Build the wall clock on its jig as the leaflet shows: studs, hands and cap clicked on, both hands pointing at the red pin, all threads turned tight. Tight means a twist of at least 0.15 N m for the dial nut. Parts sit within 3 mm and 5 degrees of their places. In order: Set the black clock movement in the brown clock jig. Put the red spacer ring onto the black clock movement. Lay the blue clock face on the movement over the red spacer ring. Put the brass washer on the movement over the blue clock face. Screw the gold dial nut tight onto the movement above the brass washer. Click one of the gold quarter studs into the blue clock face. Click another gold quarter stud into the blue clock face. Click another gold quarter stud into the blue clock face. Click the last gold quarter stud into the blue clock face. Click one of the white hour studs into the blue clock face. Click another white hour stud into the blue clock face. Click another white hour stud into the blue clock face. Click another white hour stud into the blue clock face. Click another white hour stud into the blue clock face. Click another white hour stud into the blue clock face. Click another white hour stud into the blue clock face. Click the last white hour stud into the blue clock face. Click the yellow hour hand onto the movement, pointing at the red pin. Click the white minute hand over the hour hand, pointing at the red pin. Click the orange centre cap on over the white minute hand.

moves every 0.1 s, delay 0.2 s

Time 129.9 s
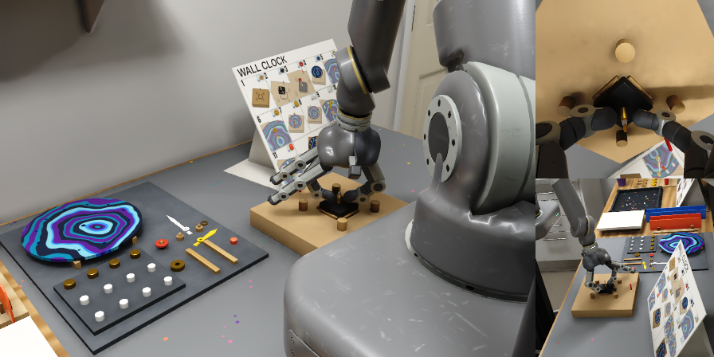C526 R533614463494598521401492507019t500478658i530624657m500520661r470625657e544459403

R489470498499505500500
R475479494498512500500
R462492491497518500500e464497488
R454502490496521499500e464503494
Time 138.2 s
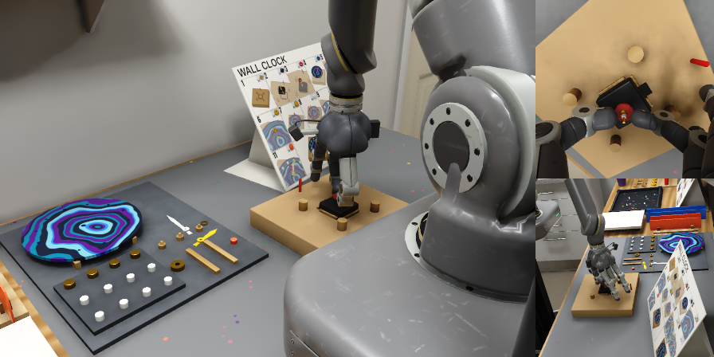C526 R533613462500600500491500600014t500480658i530600674m500517660r470600673e528463405

Rt500501500m500499500
Rt500499500m500501500
Rt500497500m500502500
Rt500496500m500504500
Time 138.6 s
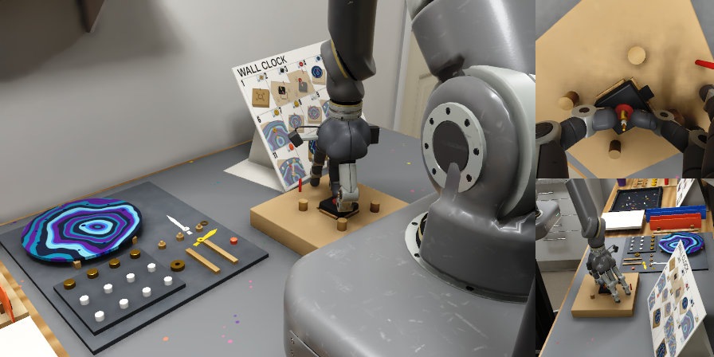C526 R533615462500600500491500600014t500480658i530600674m500517660r470600673e528465406

Rt500497500i500503498r500503498
Ri500505498r500504498
Ri500504498r500504498
hold
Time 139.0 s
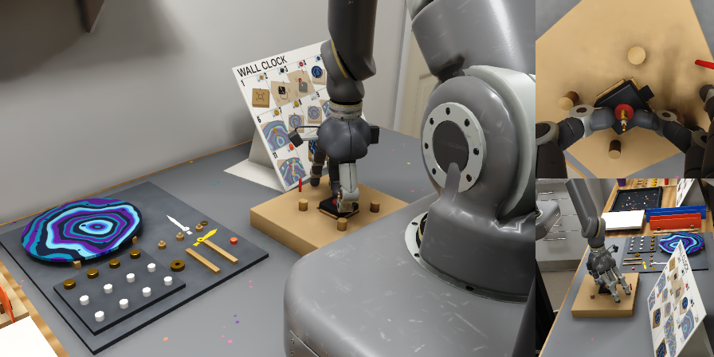C526 R533615462500600500491500600021t500476658i530600673m500520660r470601673e528465406

hold
R500493500t500492500i500508495m500508500r500508495
R498485499500501500500t500486503i500514491m500516504r500513492
R487475497500504500500t500483511i500514490m500523517r500515490
R473471495500508500500t500473518i500512491m500526517r500512491
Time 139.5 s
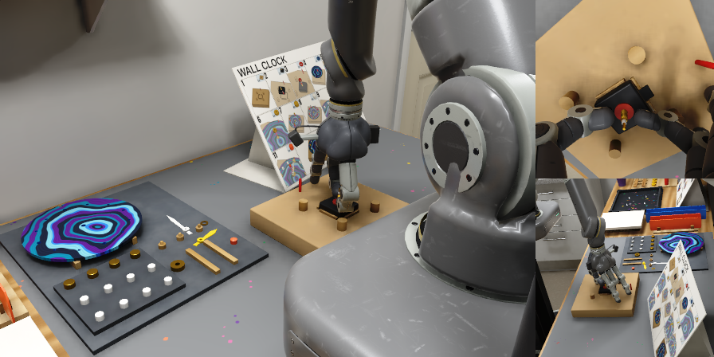C526 R533614462500600500491500600025t500475658i530606671m500523660r470606670e528464406

R455479492500513500500t500472514i500508494m500521509e471491476
R443490489501516499500t500471507i500505496m500525503r500504496
R437499488501518499500t500473502m500527501r500503498
R436502487501518500500t500472499m500525501
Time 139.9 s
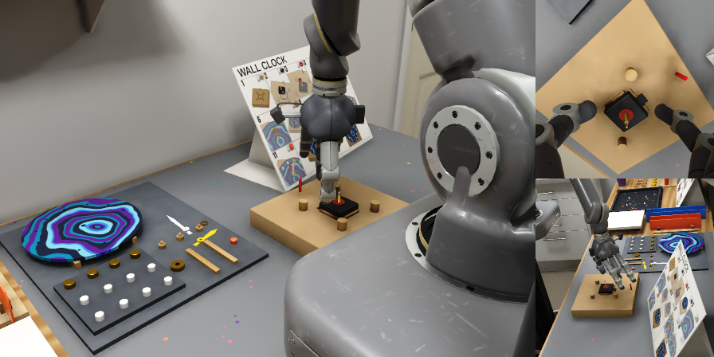C526 R522604460499600501503499600082t500447674i530623659m500552677r470622659e521459396

R436503488501518500500t500481500i500502498m500521500
R437503489501518500500t500488500m500513499
R436504487501518500500i500503497
R437503488501518500500t500496499
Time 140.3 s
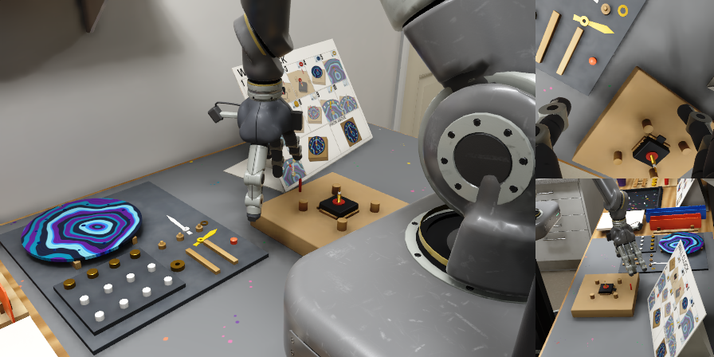C526 R491604454501600503534497594152t500412677i530622659m500588679r470625657e500462386

R437503488501518500500
R437504488501518499500
R437504488501518499500
R437503488501518500500
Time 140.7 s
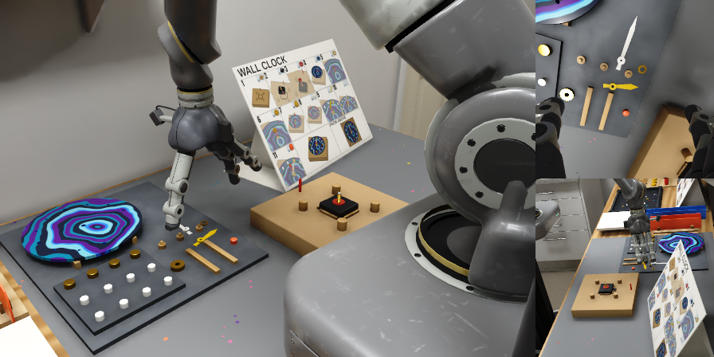C526 R467605450502600503556496583152t500408676i530622659m500590678r470625657e488468380

R437503489501518500500
R438503489501518500500
R438503489501518500500
R441503489501517500500
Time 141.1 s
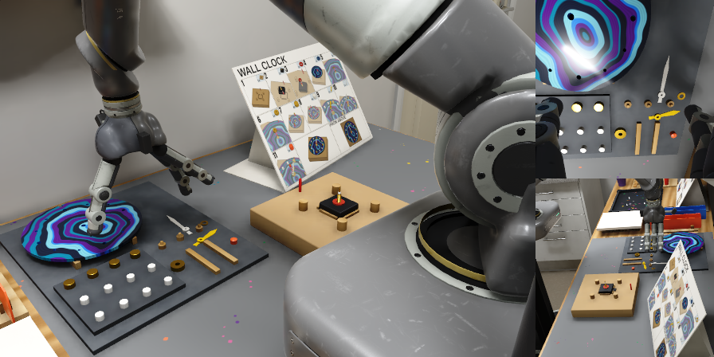C526 R439607445505600503577494563152t500407676i530622659m500590678r470625657e473480372

R451503491501514500500
R462503493501511500500
R475501496501507500500
R484500497500504501500
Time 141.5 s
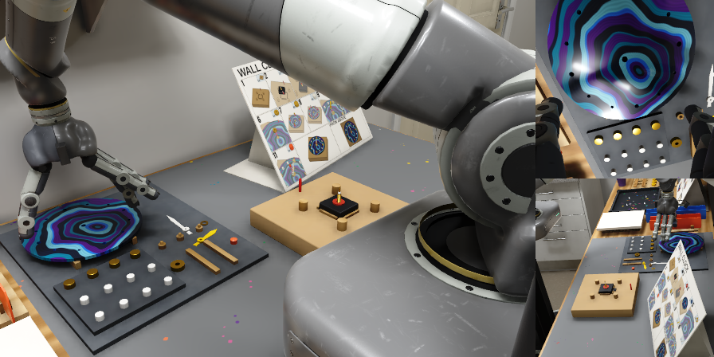C526 R411608440508600503592492539152t500407676i530622659m500590678r470625657e462499368

R491500498500502501500
R496500500
R498500500
hold
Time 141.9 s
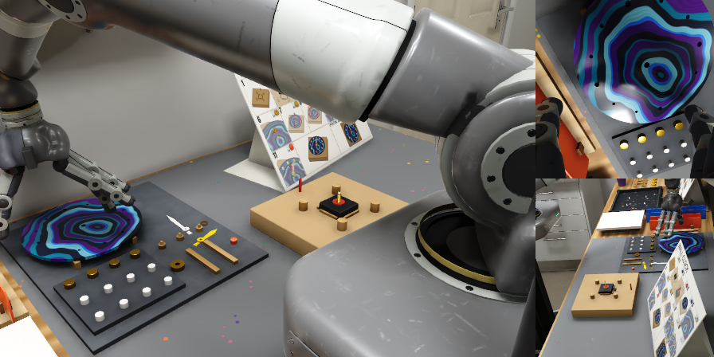C526 R405608438508600503594491533152t500407676i530622659m500590678r470625657e460502368

hold
hold
Ri500499501r500495504
Ri500488508r500485511
R500500500500501500500i500476515r500475516
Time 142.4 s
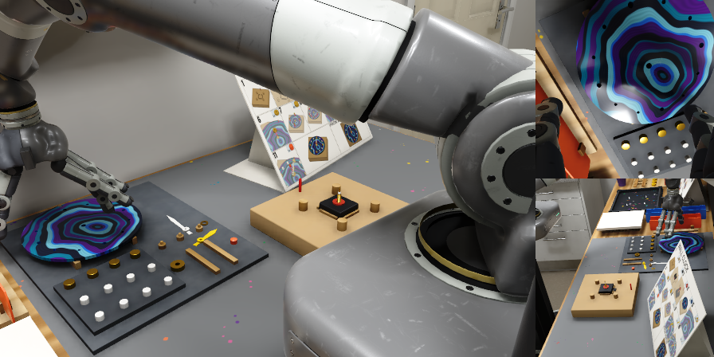C526 R404608438508600503594492534152t500407676i530622659m500590678r470624657e460502368

Ri500477514r500472516
Ri500481510
hold
Rr500496502
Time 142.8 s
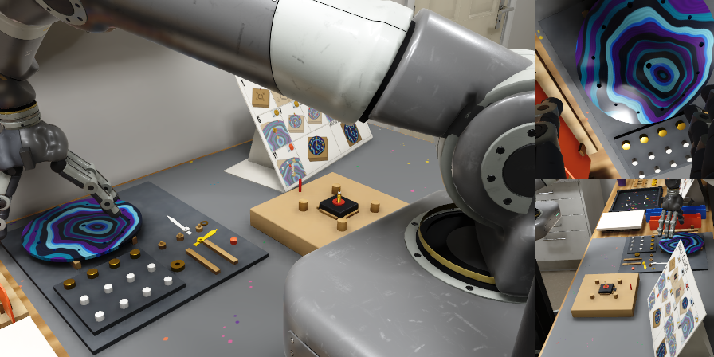C526 R404608438508600503594492533152t500407676i530599674m500590678r470597675e460502368

hold
R501501500t500505500i500495500m500495500r500495500
R501505500t500512500i500487500m500488500r500487500
R501509500t500512500m500488500r500488500
R500514500t500508500i500494500m500499500r500498500
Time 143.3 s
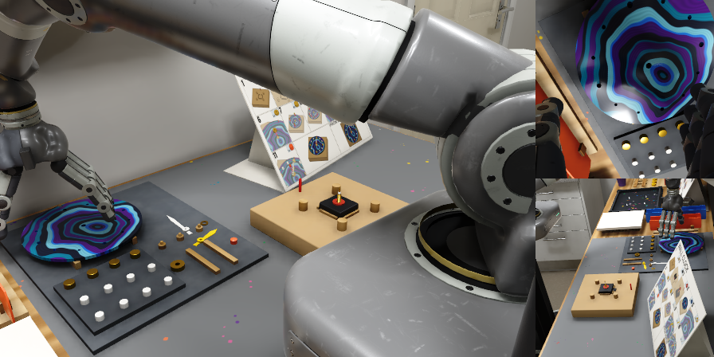C526 R405609438508600503594492533152t500411676i530587678m500587678r470587678e460503368

R500516500499500501500t500505502i500498501m500498501r500498501
R501514499t500497500i500497500m500497500r500497500
R502509500t500500499m500496500
R501505500t500502498m500497499
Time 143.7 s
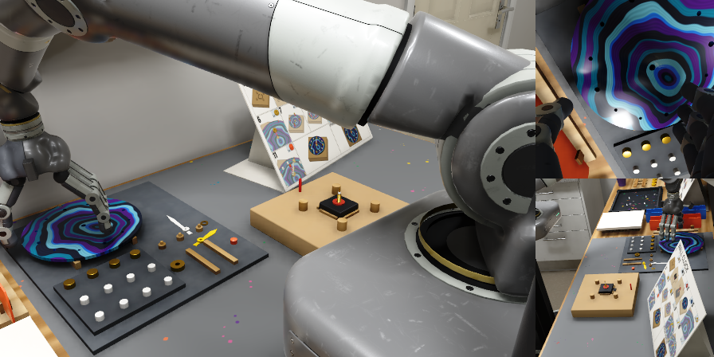C526 R405614438507600502594492533137t500420677i530579679m500581679r470580678e460505369

R501503501t500503500i500499500m500499500r500499500
R504502504500500501500t500514502i500493501m500493501r500493501
R507501507t500502501i500499500m500499500r500499500
R511499510t500508501i500496500m500495500r500496500
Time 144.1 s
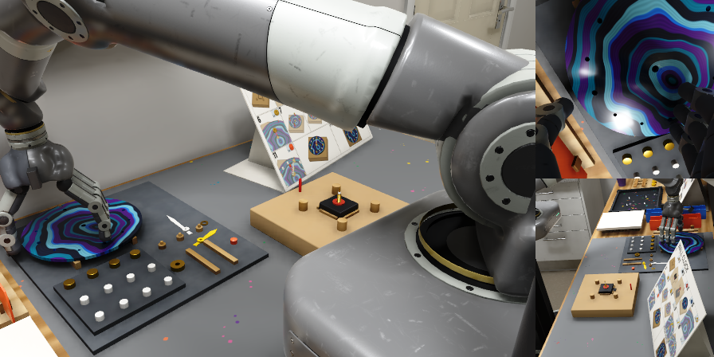C526 R405617438507600502594493533131t500421676i530575678m500575678r470576678e459506370

R514499513t500495498i500504499m500503499r500503499
R515499514500500499500
R515500514t500494498
R513500513501500499500m500502500
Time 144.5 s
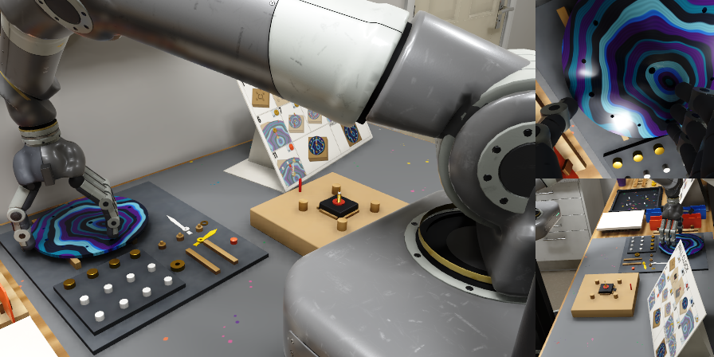C526 R409617442506600502594494533122t500426677i530572679m500571679r470572679e461504372

R512499512r500501500
R511499510501500498500t500501500
R510499509t500503501
R508500508501500497500
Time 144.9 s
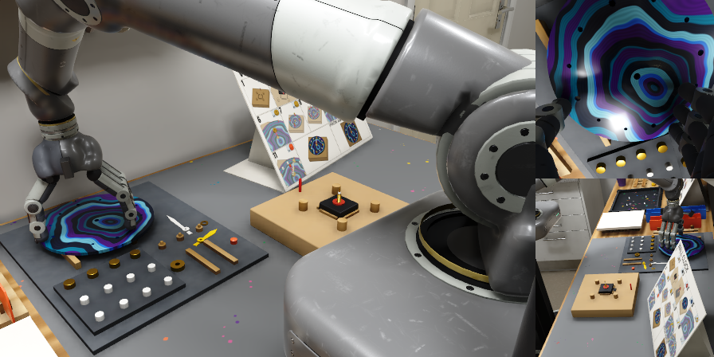C526 R415617448507600503594493533134t500419675i530575678m500575678r470575678e462503375

R507500507501500496500t500504501
R504501504501500497500t500505501
R503501503501501498500
Rt500506502
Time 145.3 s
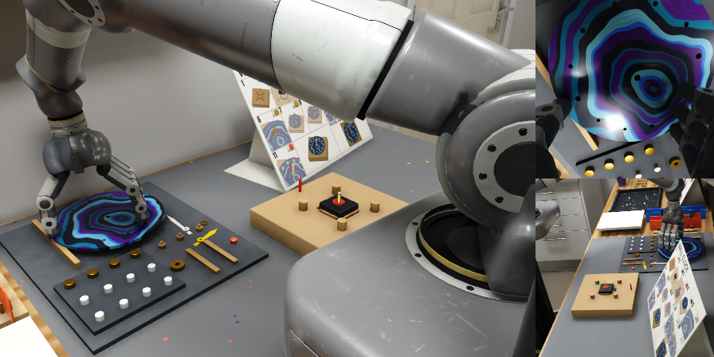C526 R419616451510599504594489534134t500419675i530575678m500576678r470575678e462504376

R501502500
hold
hold
R503500502501500498500
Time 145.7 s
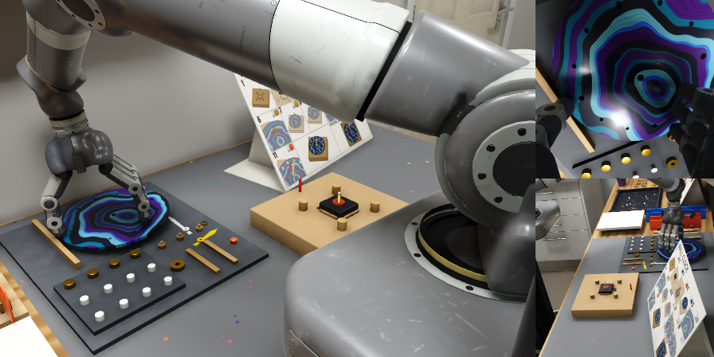C526 R420616452512599504594488533129t500423676i530575678m500576678r470575678e462505376

R507500505501500497500
R510501507501500497500
R513500510501500497500t500501500
R515499515500500499500
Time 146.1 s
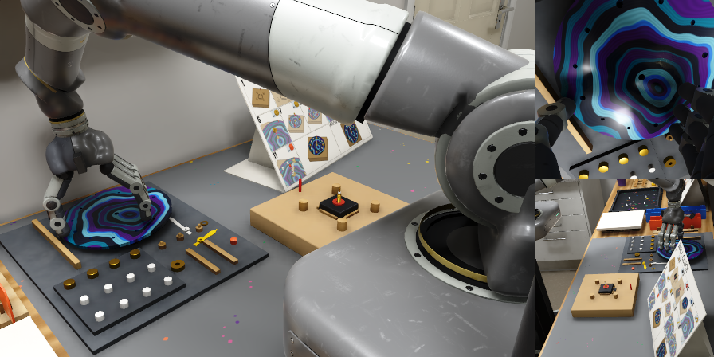C526 R421616453514599505593485533129t500424676i530575678m500576678r470575678e462505376

R516498521500500501500t500501500
R518498525499500502500
R517499525499500502500t500499500
R513502520499500504500
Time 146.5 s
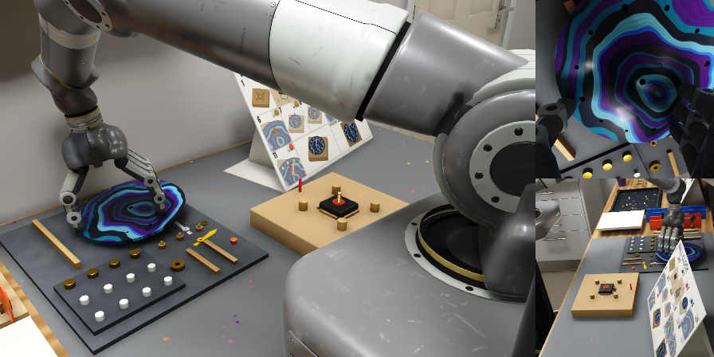C526 R427616459515599505593484533129t500424676i530575678m500576678r470575678e464505380

R509506512498500506500
R507508506497500507500
R504510503497500509500
R502510501498501508500
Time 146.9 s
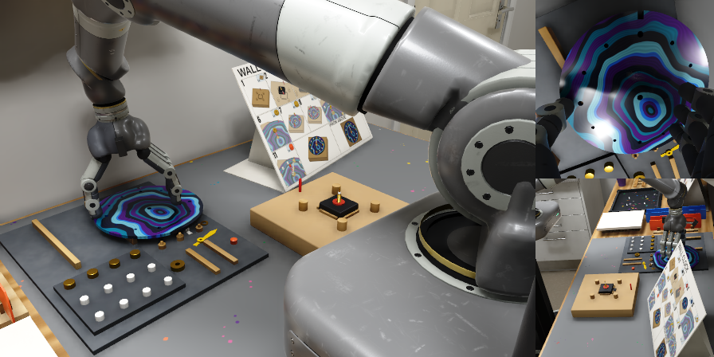C526 R433616468508600503594492533131t500421676i530575678m500576678r470575678e468503387

R502509500498501506500t500503501
R501507500499500503500
R501506500500500501500t500504501
hold
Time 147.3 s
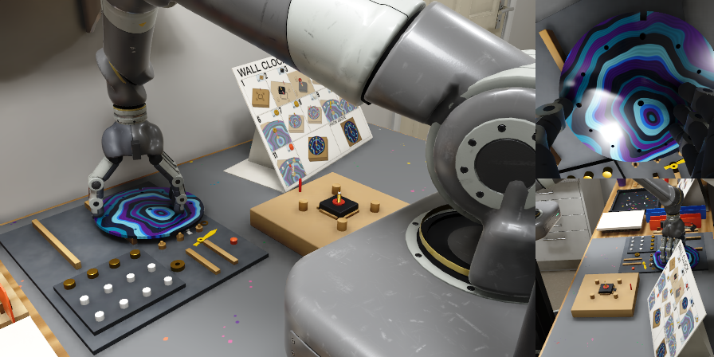C526 R434619468494600498594506533132t500421676i530575678m500576678r470576678e473499393

hold
R500500500t500504501
R502495501500500501500r500499501
R513492508499500503500e508492506
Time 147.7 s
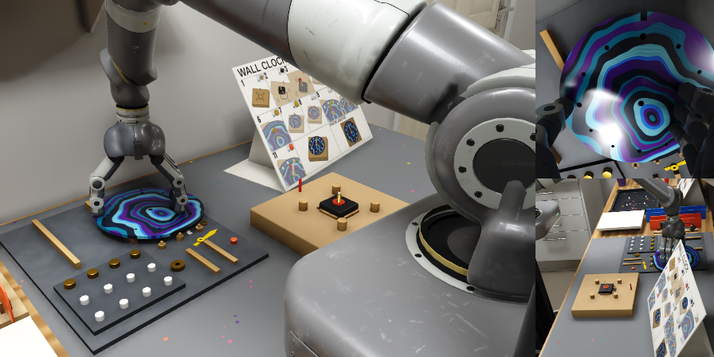C526 R433619468494600498594506534131t500421676i530575678m500576678r470576678e473499393

R524492517498499505500t500501500e516491515
R532495523497498507500t500499500e523491523
R532499523497498507500t500498499e525494526
R524506517498499505500
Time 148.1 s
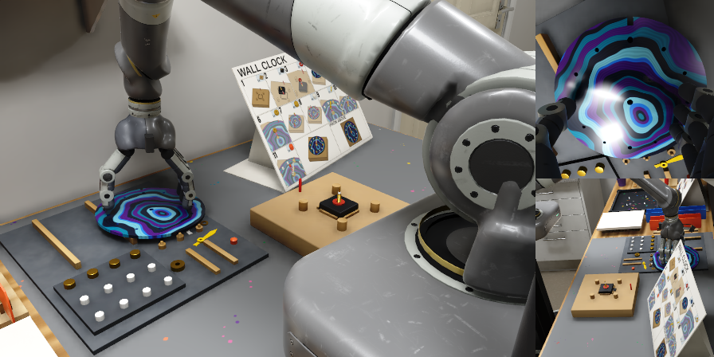C526 R439616472490599497594510534128t500424677i530575678m500576678r470575678e477497396

R512512509499499503500
R500510502
R492504498500498501500
R489499497500496500500
